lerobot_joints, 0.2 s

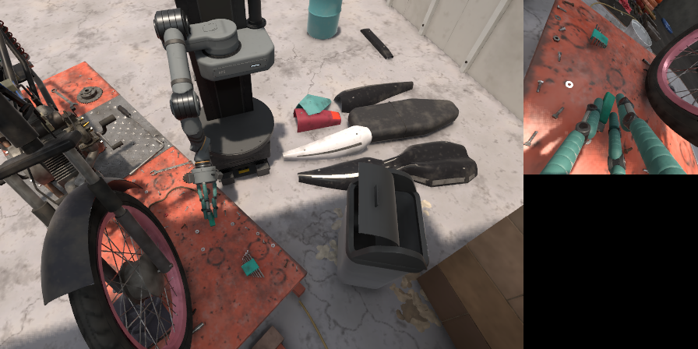R joints 92 -87 111 85 26 -83 115, 519 -209 73, 80 -11 -58, 58 -8 81, 29. Torso joints 436. Base. Camera 1110 -113 1143, -56 13 -82, 27 96 -4
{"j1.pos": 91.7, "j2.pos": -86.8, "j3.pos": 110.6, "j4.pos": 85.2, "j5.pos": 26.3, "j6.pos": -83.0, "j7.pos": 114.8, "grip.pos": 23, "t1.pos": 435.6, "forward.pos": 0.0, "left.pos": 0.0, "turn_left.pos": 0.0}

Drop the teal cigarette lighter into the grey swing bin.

{"j1.pos": 93.7, "j2.pos": -94.6, "j3.pos": 100.1, "j4.pos": 97.2, "j5.pos": 32.7, "j6.pos": -84.7, "j7.pos": 117.7, "grip.pos": 20, "t1.pos": 435.6, "forward.pos": -0.2, "left.pos": 0.0, "turn_left.pos": 0.0}
